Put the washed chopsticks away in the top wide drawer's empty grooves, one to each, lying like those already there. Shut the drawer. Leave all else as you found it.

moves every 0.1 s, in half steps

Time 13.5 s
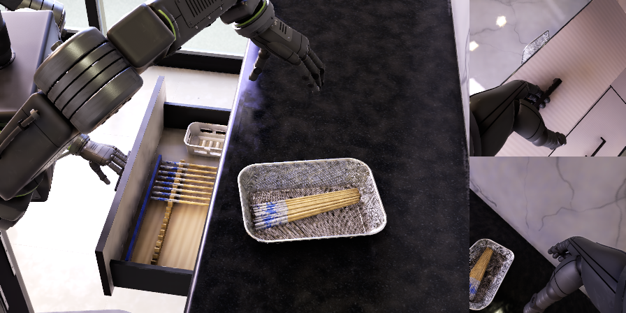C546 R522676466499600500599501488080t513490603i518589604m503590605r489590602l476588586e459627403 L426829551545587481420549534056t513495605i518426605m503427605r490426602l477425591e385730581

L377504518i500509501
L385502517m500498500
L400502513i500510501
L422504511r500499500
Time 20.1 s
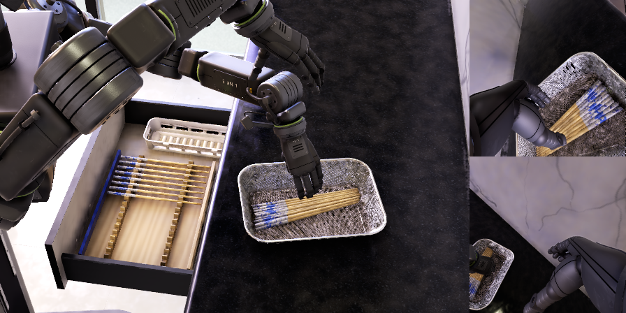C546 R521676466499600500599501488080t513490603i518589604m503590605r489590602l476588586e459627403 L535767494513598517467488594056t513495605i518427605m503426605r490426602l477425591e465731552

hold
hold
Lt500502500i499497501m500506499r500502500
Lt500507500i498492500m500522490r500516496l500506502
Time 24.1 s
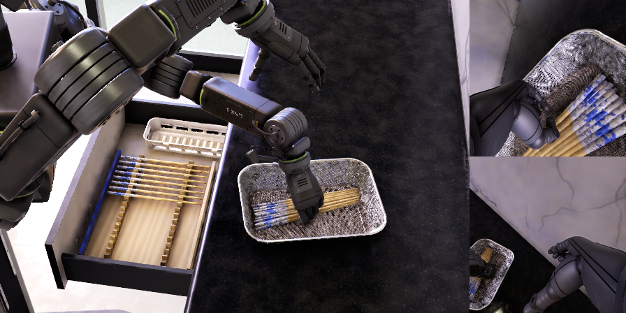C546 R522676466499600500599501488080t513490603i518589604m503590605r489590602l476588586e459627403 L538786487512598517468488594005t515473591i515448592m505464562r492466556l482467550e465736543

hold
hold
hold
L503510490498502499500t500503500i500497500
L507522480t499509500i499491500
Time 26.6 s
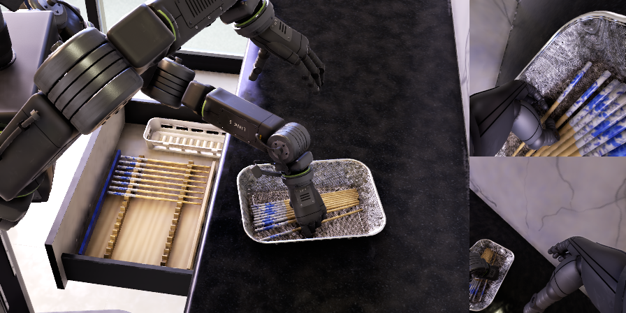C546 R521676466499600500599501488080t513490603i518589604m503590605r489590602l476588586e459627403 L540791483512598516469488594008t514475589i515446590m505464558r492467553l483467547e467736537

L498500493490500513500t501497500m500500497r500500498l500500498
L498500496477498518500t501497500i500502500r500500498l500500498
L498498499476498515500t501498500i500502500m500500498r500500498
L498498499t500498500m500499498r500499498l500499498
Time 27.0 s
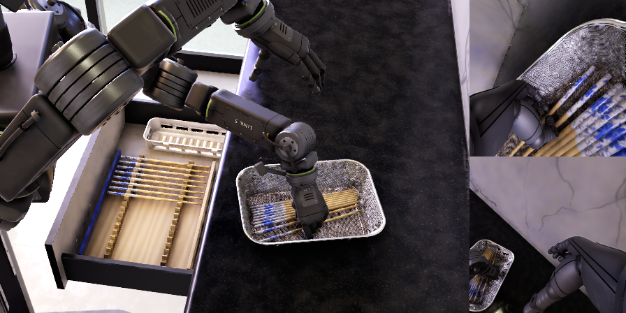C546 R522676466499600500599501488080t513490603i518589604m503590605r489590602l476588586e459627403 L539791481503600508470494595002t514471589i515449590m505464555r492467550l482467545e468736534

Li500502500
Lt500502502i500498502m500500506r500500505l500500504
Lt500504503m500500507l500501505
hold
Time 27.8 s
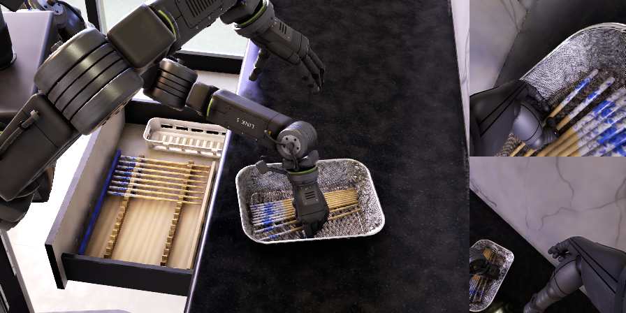C546 R522676466499600500599501488080t513490603i518589604m503590605r489590602l476588586e459627403 L539791481502600506469495595006t514474591i515448592m505463562r492467556l482467550e468736534

L496506489501484508500i499500500
hold
Lt501501501
L498504499502498501500
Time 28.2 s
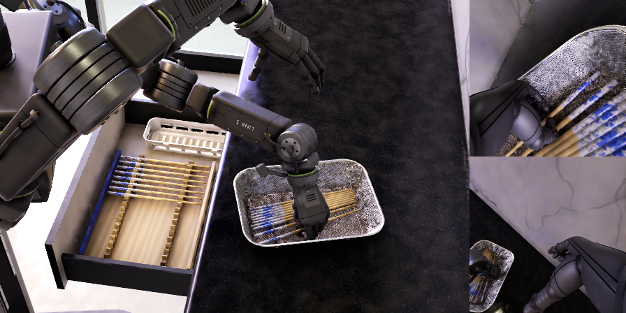C546 R521676466499600500599501488080t513490603i518589604m503590605r489590602l476588586e459627403 L539791480498600506463493593005t514473590i515448592m505463562r492467556l482467550e468736533

hold
Li500499499
Lt501501501
hold
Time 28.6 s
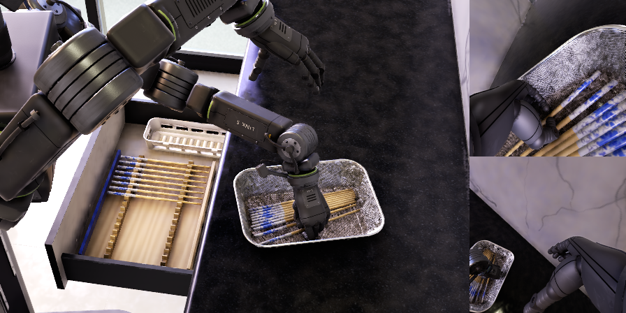C546 R521676466499600500599501488080t513490603i518589604m503590605r489590602l476588586e459627403 L539791480497600507463493592005t514473590i515449591m505463562r492467556l482467550e469735533

Lt501499501i500501501
Lt500496500i500504501
L497500500t500496500
L497494500t500496500i501505500
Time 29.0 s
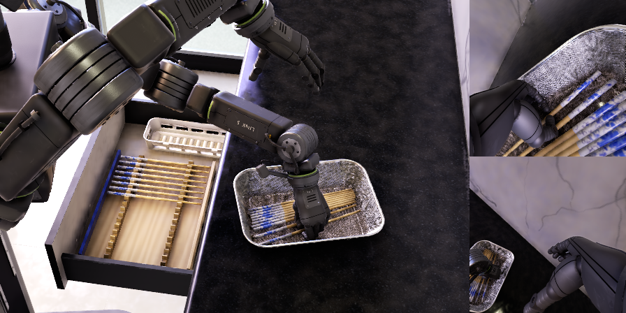C546 R522676466499600500599501488080t513490603i518589604m503590605r489590602l476588586e459627403 L539791480497600507463493592000t515470590i515451592m505463562r492467556l482467550e469735533

L496486502t500502500i501505500
L497476500i501505500
L497464500t500500499i500501499
L497454498t500495498i500503498m500500499r500499498l501500498
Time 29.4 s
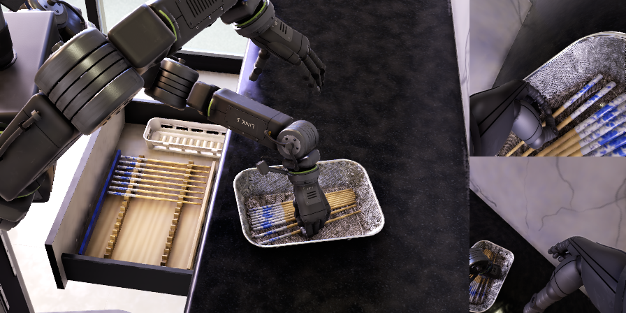C546 R522676466499600500599501488080t513490603i518589604m503590605r489590602l476588586e459627403 L539788480497600507463493592000t515471590i516456592m505463562r492467556l482467550e469735534

L497446500t500496501i500502500m500500501r500499500l501500500
L497458500t500496501
Lt500497501m500500501r500500501l500500501
Lt500500499
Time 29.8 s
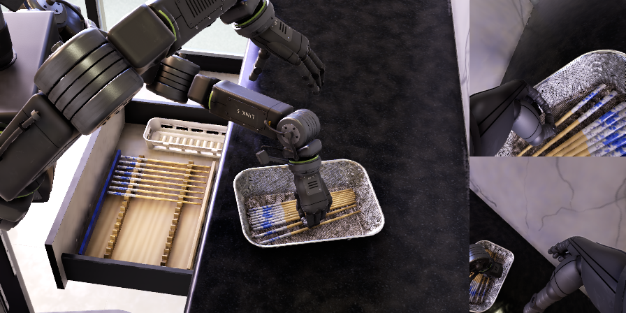C546 R522676466499600500599501488080t513490603i518589604m503590605r489590602l476588586e459627403 L539781480497600507463493592000t514467591i516457592m505463563r492466556l483467550e469733536

Lt501498498i501504497m500500499r500500499l500500499
Lt501497498m500500497r500500497l500500498
Li500503498m500500498r500500498
Lt500499499i500500499
Lt500503500i499495500m500500501r500500501l500500501
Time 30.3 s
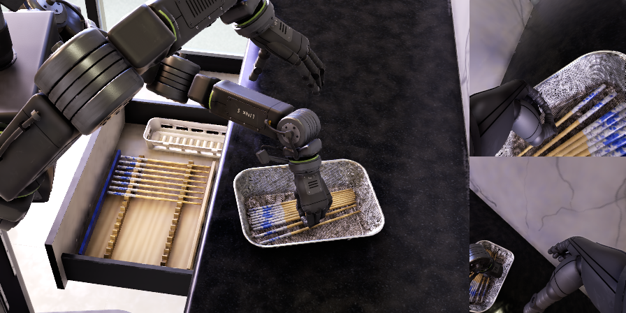C546 R522676466499600500599501488080t513490603i518589604m503590605r489590602l476588586e459627403 L539781480497600507463493592000t515467590i516458591m505463560r492466554l482467548e469733536

Lt500506500i499491500m500500502r500500502
hold
Ll500500501
hold
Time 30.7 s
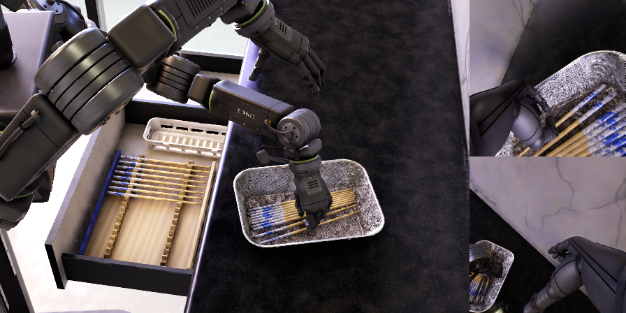C546 R522676466499600500599501488080t513490603i518589604m503590605r489590602l476588586e459627403 L539781480497600507463493592004t515472590i515449591m505463562r492466556l482467550e469733536

hold
hold
L497508500506500492500
L497520500512502484500
L496530499517502478500
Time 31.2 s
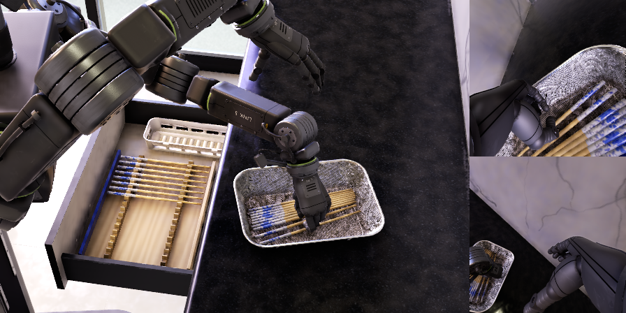C546 R522676466499600500599501488080t513490603i518589604m503590605r489590602l476588586e459627403 L539783480502599511462491592005t515473590i515449591m505463562r492466556l482467550e469734537

L496532499517504478500
L496524499512502484500
L497512500507502490500
hold
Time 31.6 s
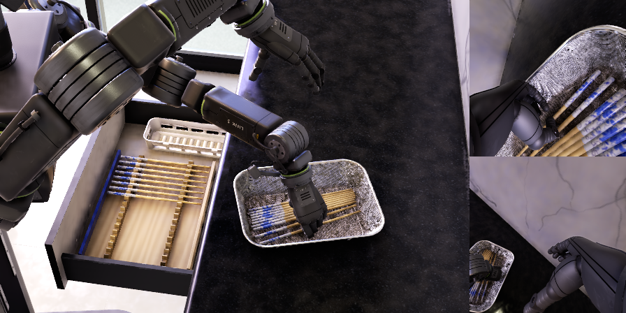C546 R522676466499600500599501488080t513490603i518589604m503590605r489590602l476588586e459627403 L539787480512598518463488592005t515473590i515449591m505463562r492466556l482467550e467736537

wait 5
L497498500
hold
hold
L497488500500498503500t500505500i499495500
L496478502498498506500t499510501i498489500
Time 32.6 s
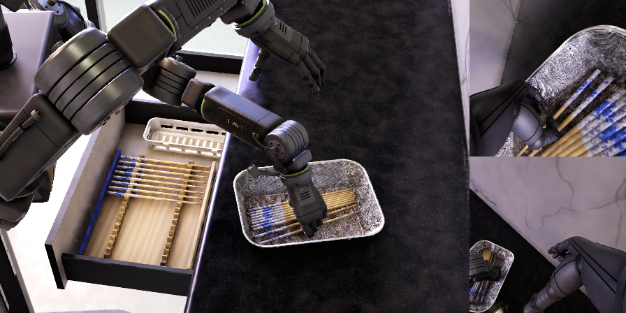C546 R522676466499600500599501488080t513490603i518589604m503590605r489590602l476588586e459627403 L539787480511598518463487592008t515475590i515446591m505463562r492466556l482467550e467736537

L491472508498498509500t498515501i498485500
L482474517498498509500t498516504i498483504
L480478520498498509500t499516509i499482511
L483480520498500509500t500515512i500486512
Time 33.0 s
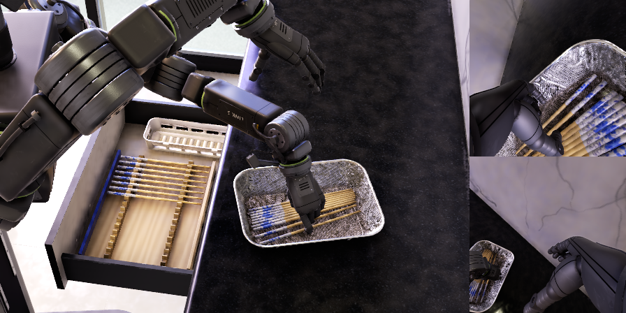C546 R522676466499600500599501488080t513490603i518589604m503590605r489590602l476588586e459627403 L537782483506598517462487592038t513494597i512424600m505463562r492466556l482467550e467735540

L485480516498500509500i500492508
L486480515498498509500
L488484513498498509500
L490486510498498509500
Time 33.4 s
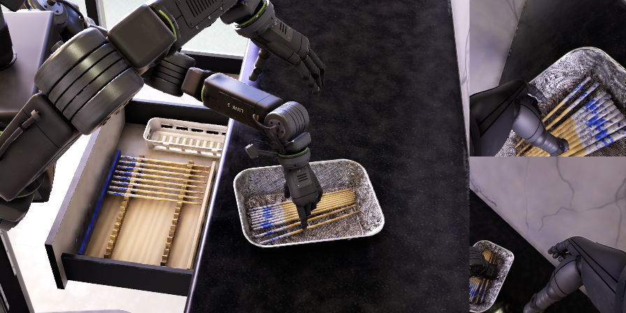C546 R522676466499600500599501488080t513490603i518589604m503590605r489590602l476588586e459627403 L535779485501599516462486592048t513502604i512419605m505463562r492466556l482467550e467734543

L494490505500498507500
L496494502500498507500
L497496500498498509500
L498500499
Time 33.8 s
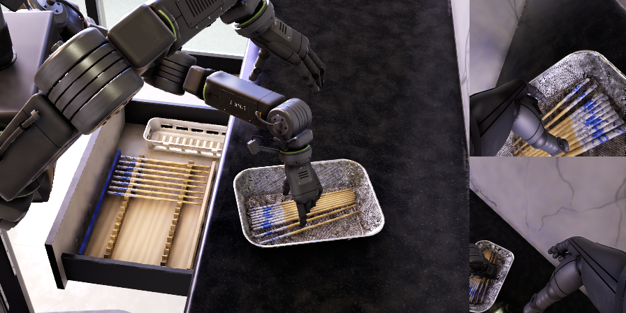C546 R522676466499600500599501488080t513490603i518589604m503590605r489590602l476588586e459627403 L534779486496599515462484591048t513502604i512420605m505463562r492466556l482467550e467733543

L498516499498500506500
L498534499
L499542502
L496536505
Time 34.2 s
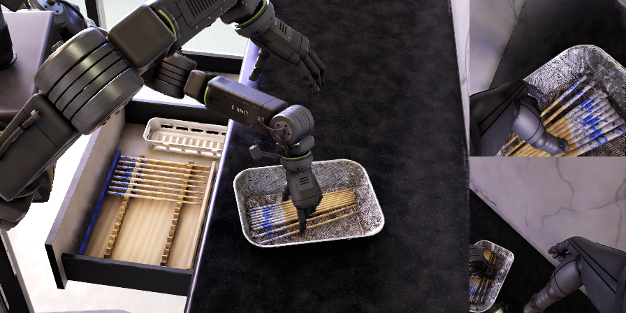C546 R522676466499600500599501488080t513490603i518589604m503590605r489590602l476588586e459627403 L534784486494599514462484591048t513502604i512420605m505463562r492466556l482467550e467734541

L496524509
L494512515
L494504521
L495500524
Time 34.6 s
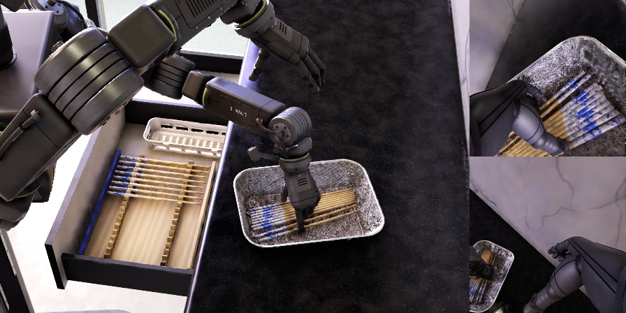C546 R522676466499600500599501488080t513490603i518589604m503590605r489590602l476588586e459627403 L534786489494599514462484591048t513502604i512420605m505463562r492466556l482467550e466735542

L495498524
L495498524
L495498524
L495496524
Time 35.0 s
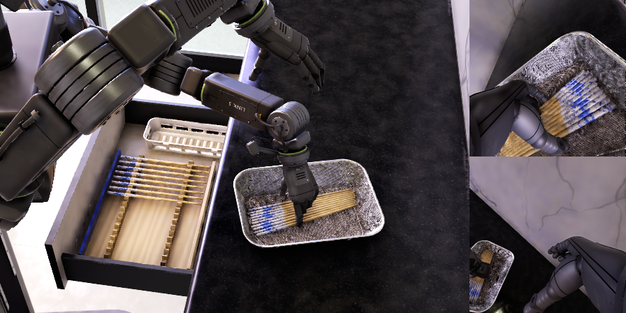C546 R522676466499600500599501488080t513490603i518589604m503590605r489590602l476588586e459627403 L533786493494599514462484591048t513502604i512419605m505463562r492466556l482467550e465735545

L495484514
L496474505
L497476500
L498486499
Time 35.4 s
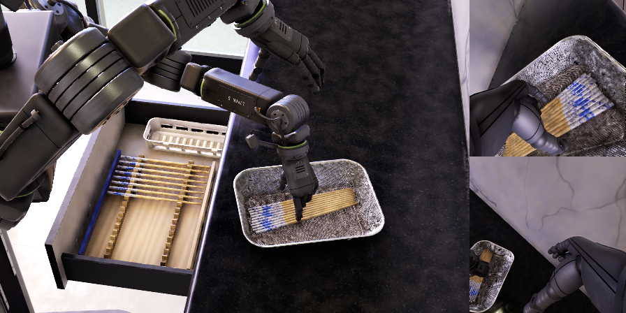C546 R522676466499600500599501488080t513490603i518589604m503590605r489590602l476588586e459627403 L533783494494599514462484591048t513502604i512419605m505463562r492466556l482467550e465735547

hold
hold
hold
L500500497501500498500t499497496i500505493
L500500493501500496500t500492490i501511487
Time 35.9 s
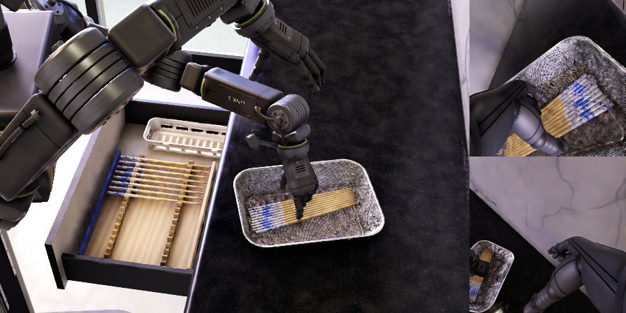C546 R522676466499600500599501488080t513490603i518589604m503590605r489590602l476588586e459627403 L533783494494599515462484591044t513500602i512424602m505463562r492466556l482467550e465734547

L503500490502502494500t500489487i501511487
L503500490500502493500t501489490i501510493
L503502490502502494500t501490495i501510498
L502502491502502494500t501489498i501512500
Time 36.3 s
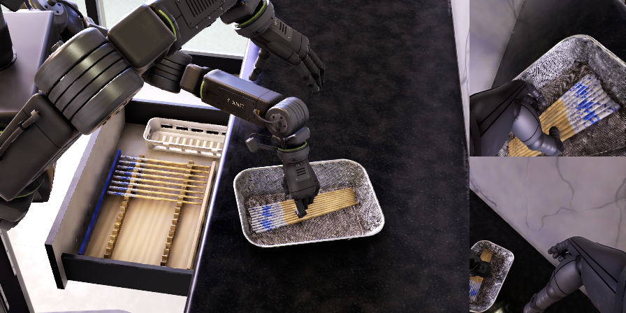C546 R522676466499600500599501488080t513490603i518589604m503590605r489590602l476588586e459627403 L534784492498599515463485592023t514486591i514438592m505463562r492466556l482467550e465735546

L503502490502502494500t501488500i501512500
L503500490500502493500i500505500
L503502490500502493500t500495500i500505500
L501502488500502493500t500496500
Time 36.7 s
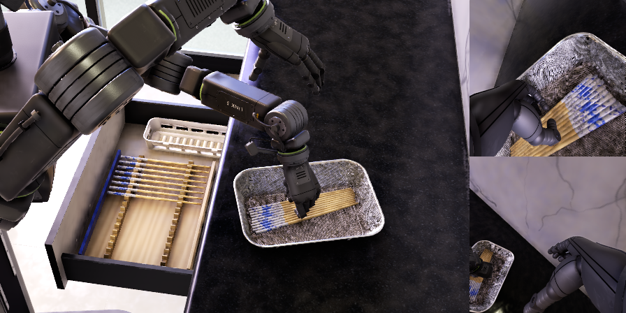C546 R522676466499600500599501488080t513490603i518589604m503590605r489590602l476588586e459627403 L535784491502599516463486592009t514476591i515446592m505463562r492466556l482467550e465735545

L500502490502504494500t499505499i500503499
L501502488t500501499i501505498m500500498r500500498l500500498
L503500490501502496500t500499500i500501500m500501500r499500500l501500500
L503500490500502493500m500500501l500500501
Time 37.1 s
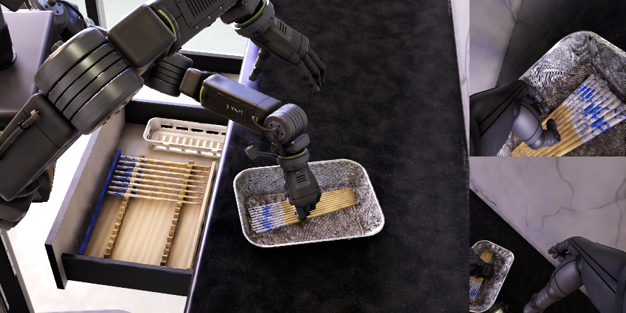C546 R522676466499600500599501488080t513490603i518589604m503590605r489590602l476588586e459627403 L536784489505598517464486592007t514476591i515450591m505464562r492466555l482467549e465735544

L502500491500502493500t501496500i500498501m500500501r500500501l500500501
L502502491500502493500t500499499i500501499
L502502491502502494500t500498500i500499500
L503502490502502494500
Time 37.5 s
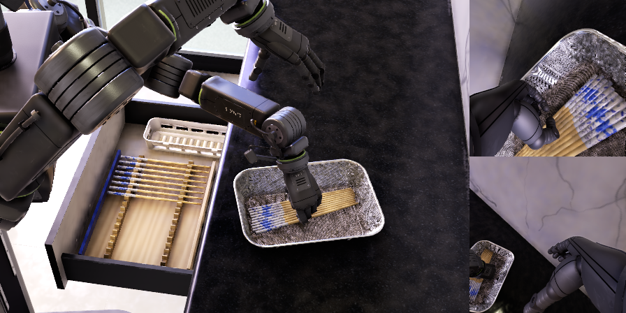C546 R522676466499600500599501488080t513490603i518589604m503590605r489590602l476588586e459627403 L536785487509598517465487593005t514473590i515449591m505464562r492466556l482467550e465736544

L503502490502502494500
L503502490501502496500
L500500493501502496500
hold
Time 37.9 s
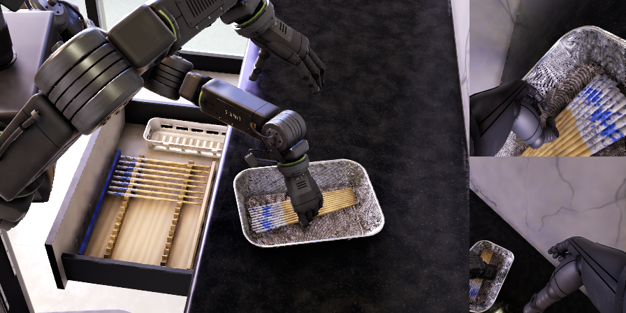C546 R522676466499600500599501488080t513490603i518589604m503590605r489590602l476588586e459627403 L537785486512598518466487593005t514473591i515448592m505464562r492466556l482467550e465736542

L498498499
hold
hold
L500504493496500509500t500506500i499494500
L504510488491498518500t500509501i499492500
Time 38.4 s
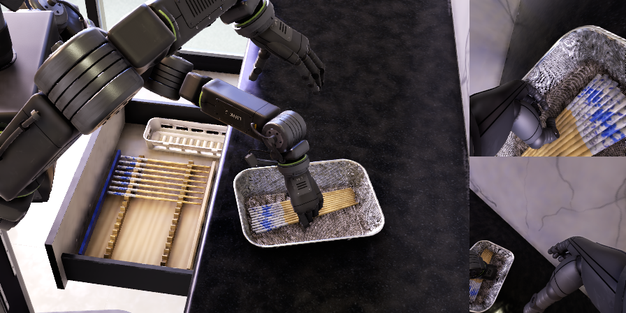C546 R522676466499600500599501488080t513490603i518589604m503590605r489590602l476588586e459627403 L537786485510598517466488593008t514475591i515445592m505464562r492466556l482467550e465736542

L508516483489498524500
L508518483491498526500t500504500
L504516488496498519500
L499514494
